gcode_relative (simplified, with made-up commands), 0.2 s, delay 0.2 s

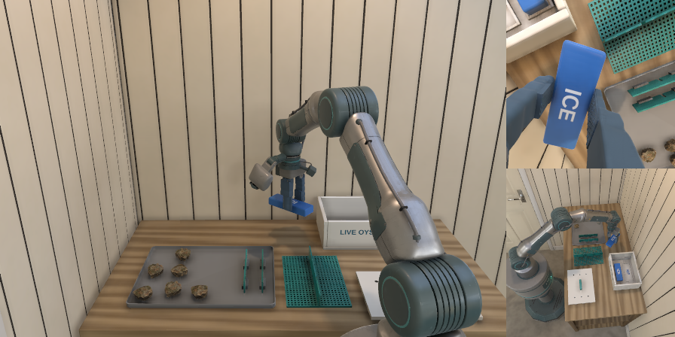R 575 412 153, -1 1 -100, -94 34 1, 49. Base. Camera -646 42 755, 87 35 -35, 37 -93 -2

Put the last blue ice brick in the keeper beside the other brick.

G91 G1 X37.8 Y-43.1 Z2.2 A-0.1 B-0.2 C10.4 S40.2
